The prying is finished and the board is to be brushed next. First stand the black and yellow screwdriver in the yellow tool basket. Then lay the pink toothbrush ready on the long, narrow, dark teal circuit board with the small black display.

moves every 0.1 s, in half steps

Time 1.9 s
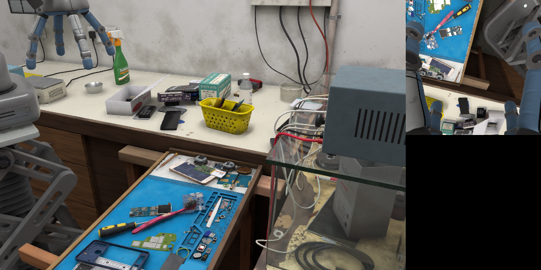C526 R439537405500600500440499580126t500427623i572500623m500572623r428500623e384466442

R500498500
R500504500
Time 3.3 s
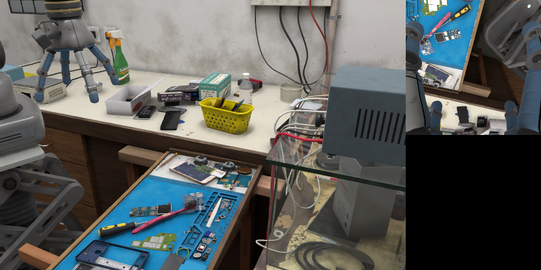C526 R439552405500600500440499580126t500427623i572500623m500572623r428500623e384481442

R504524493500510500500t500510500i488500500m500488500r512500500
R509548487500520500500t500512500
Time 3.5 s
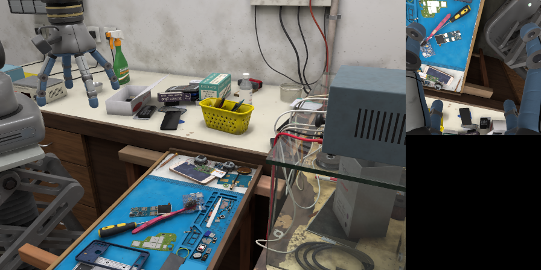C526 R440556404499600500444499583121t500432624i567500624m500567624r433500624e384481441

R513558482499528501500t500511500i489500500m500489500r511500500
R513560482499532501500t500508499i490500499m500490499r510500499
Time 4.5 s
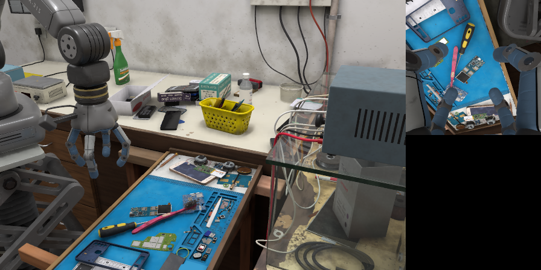C526 R446589397496600499506501600068t500456623i538500624m500538624r462500624e400494430

R506562490497534500500t500505500i498500500m500498500r502500500
R505562491497534500500t500508498i485500496m500485496r515500496
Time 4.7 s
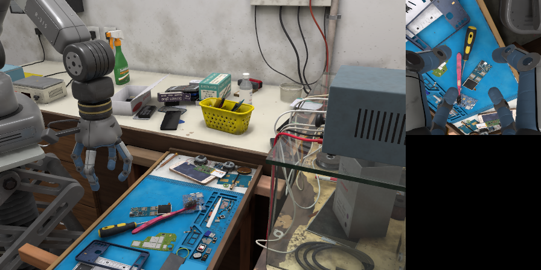C526 R447596396495600499518502598063t500460623i536500624m500536624r464500624e403498428

R505560494497534500500t500504500i498500500m500498500r502500500
R505560494497532500500t500504499i495500499m500495499r505500499
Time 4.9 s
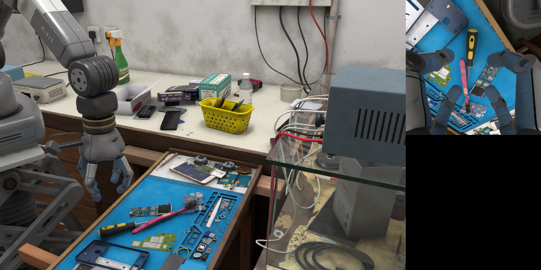C526 R447603395495600498531503595054t500463623i530500622m500530622r470500622e405502427

R503556497499522499500t500502501i505500501m500505501r495500501
R501548499499510499500
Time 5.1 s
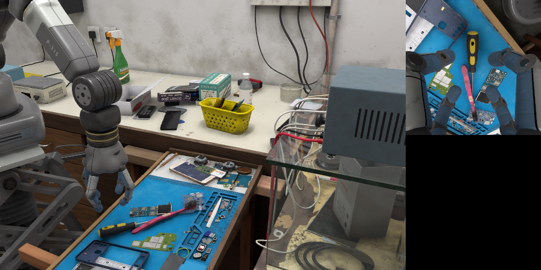C526 R448608395495600498537504593054t500464623i531500623m500531623r469500623e408506425

R499526499
hold
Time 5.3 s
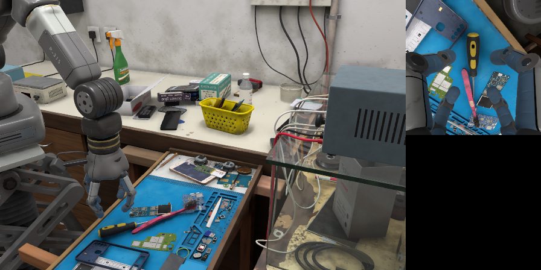C526 R448611395495600498538504592055t500465623i533500623m500533623r467500623e409508424

R497498500500500500500
R500498500
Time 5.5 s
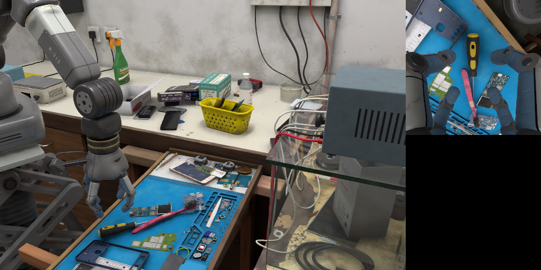C526 R447611395495600498538504592056t500465623i534500623m500534623r466500623e409508424

hold
R500502500t500505499i496500500m500496500r504500500
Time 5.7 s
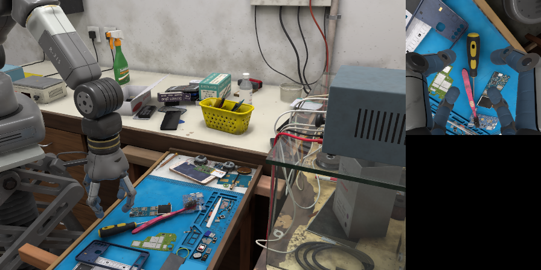C526 R448612395495600498538504592056t500465623i534500623m500534623r466500623e409508424

R500520500t500505499
R501542501t500505500i496500500m500496500r504500500
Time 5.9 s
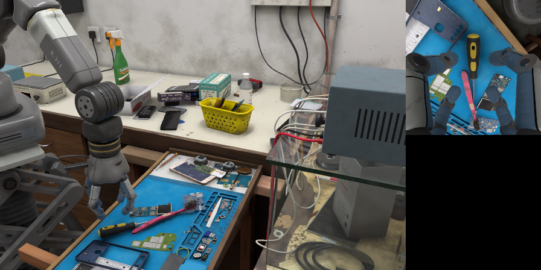C526 R448613395495600498538504592050t500469623i532500623m500532623r468500623e409509424

R503558500t500502500i497500500m500497500r503500500
R503562500t500511497i484500495m500484495r516500495
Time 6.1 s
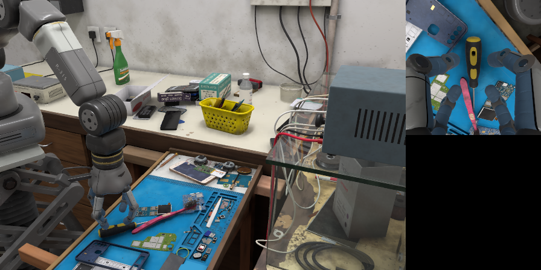C526 R448621395494600498538504592046t500471623i530500623m500530623r470500623e411514423

R501554501t500504499i494500499m500494499r506500499
R500538500t500511496i484500494m500484494r516500494
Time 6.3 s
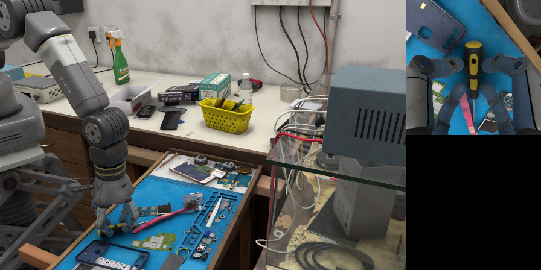C526 R448627395494600498538504592032t500476621i522500621m500522621r478500621e413518422

R497518500t500495502i506500503m500506503r494500503
Ri508500503m500508503r493500503
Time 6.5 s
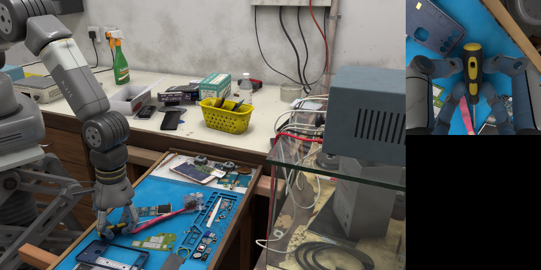C526 R448628395495600498538504592033t500476622i522500621m500522621r478500621e414520421

Rt500493503i510500504m500510504r490500504
R500500500i506500501m500505501r495500501
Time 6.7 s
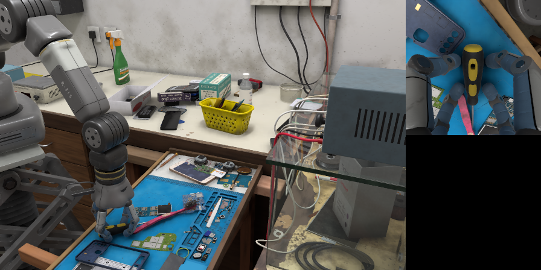C526 R448628395495600498538504592040t500472623i528500623m500525622r475500623e414520421

R500500500t500504500i495500500m500497501r503500501
Rt500506500i494500500
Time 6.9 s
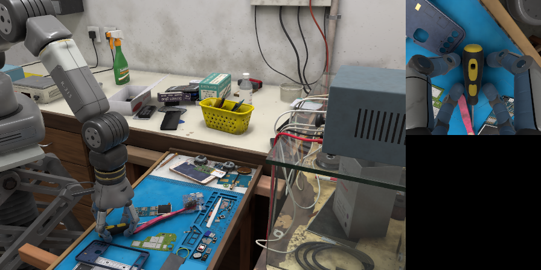C526 R448628395495600498538504592041t500471624i529500624m500526623r474500623e414520421

Rt500506500i494500500
Rt500506500i494500500m500495500r505500500
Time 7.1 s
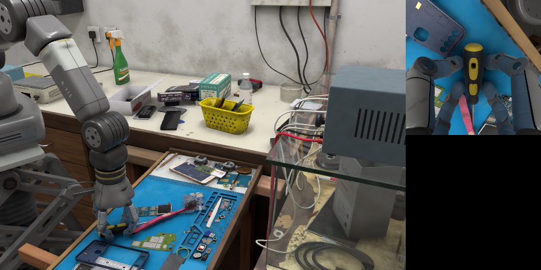C526 R448628395495600498538504592033t500476624i524500624m500523623r477500623e414520421

Rt500506500i494500500m500495500r506500500
Rt500501500i499500500m500495500
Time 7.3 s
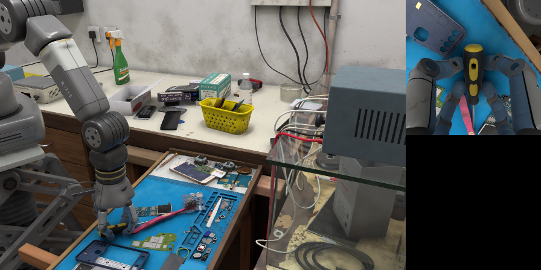C526 R448628395495600498538504592030t500478624i523500624m500521623r479500624e414520421

Rt500500499m500499500r506500500
Rt500508496i488500495m500491496r509500496
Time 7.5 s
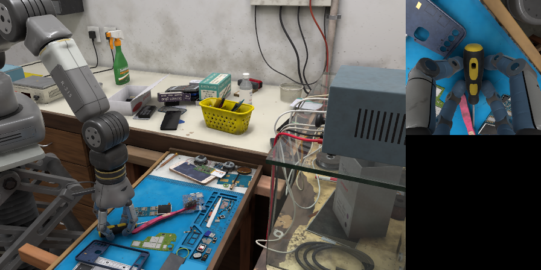C526 R448628395495600498538504592030t500477624i524500624m500521624r480500624e414520421

Rt500516493i479500490m500483491r517500491
Rt500520490i472500485m500476486r524500486
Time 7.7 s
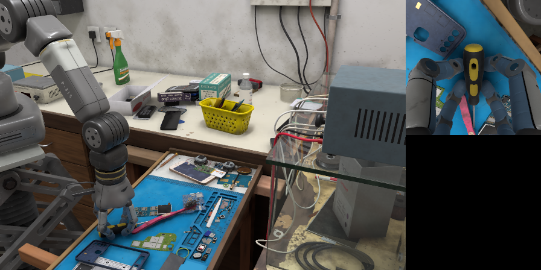C526 R448628395495600498538504592026t500480623i521500623m500519622r482500623e414520421

Rt500518491
R496496504r522500487
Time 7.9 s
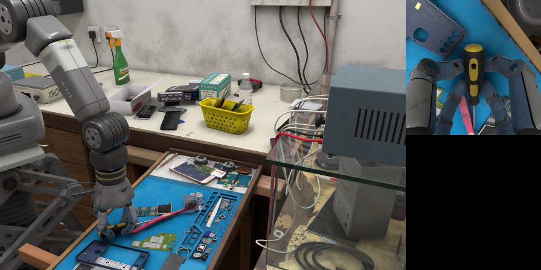C526 R448629395495600498538504592025t500480623i521500623m500519622r482500622e414520421

R495490509r521500488
R496476507m500478488
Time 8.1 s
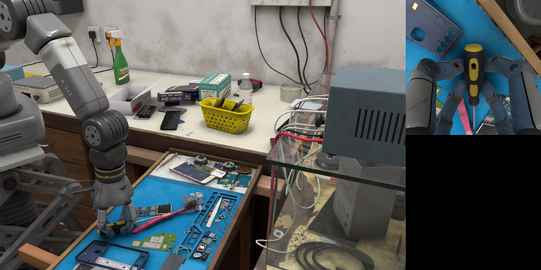C526 R448627396495600498538504592025t500480623i521500623m500519622r482500622e413519422

R498462506499498499500
R500440506497494497500
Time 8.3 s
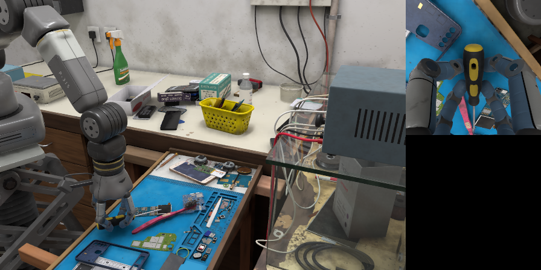C526 R448623396495600497537504593025t500480623i521500623m500519622r482500622e413516423

R503420511494486495500
R512406532485466487500
